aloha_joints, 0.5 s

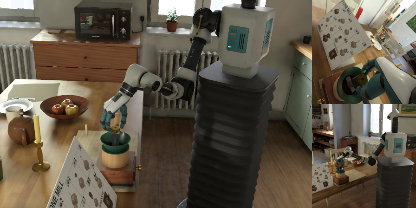R joints 27 2 92 -12 -83 20, 563 -282 243, 1 0 -100, 92 -39 1, 41, tips 15 19 125, 24 74 125, 6 75 125, -10 41 66, -21 39 59. Torso joints 458. Base. Camera 1534 464 902, -79 -46 -41, -52 85 4
[0.464, 0.032, 1.601, -0.210, -1.454, 0.353, 0.42, 0.015, 0.019, 0.125, 0.024, 0.074, 0.125, 0.006, 0.075, 0.125, -0.010, 0.041, 0.066, -0.021, 0.039, 0.059, 0.458, 0.000, 0.000, 0.000]

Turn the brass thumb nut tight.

[0.559, 0.319, 1.513, 0.715, -1.559, -0.622, 0.42, 0.015, 0.019, 0.125, 0.024, 0.074, 0.125, 0.006, 0.075, 0.125, -0.010, 0.040, 0.066, -0.021, 0.039, 0.059, 0.458, 0.000, 0.000, 0.000]
